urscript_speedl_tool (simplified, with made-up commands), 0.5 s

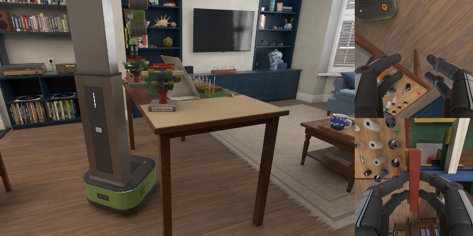R -388 90 1955, 0 100 0, 35 0 -94, 13, tips 19 -13 146, 18 16 146, -18 14 146, -18 -15 146. L -650 128 1966, 0 100 0, -86 0 51, 43, tips 18 29 147, 18 -30 147, -18 -29 147, -18 29 147. Base. Camera 1158, 0 33 94, 100 1 0

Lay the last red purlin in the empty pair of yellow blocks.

right: speedl(in_tool([0.000, -0.001, 0.014, 0.00, 0.00, 0.00]), a=5)
right: rq_move(255)
right: set_thumb([0.000, 0.000, 0.000])
right: set_index([0.000, 0.000, 0.000])
right: set_middle([0.000, 0.000, 0.000])
right: set_ring([0.000, 0.000, 0.000])
left: speedl(in_tool([0.000, 0.000, 0.000, 0.00, 0.00, 0.00]), a=5)
left: rq_move(168)
left: set_thumb([0.000, 0.000, 0.000])
left: set_index([0.000, 0.000, 0.000])
left: set_middle([0.000, 0.000, 0.000])
left: set_ring([0.000, 0.000, 0.000])
set_base([0.000, 0.000, 0.000])
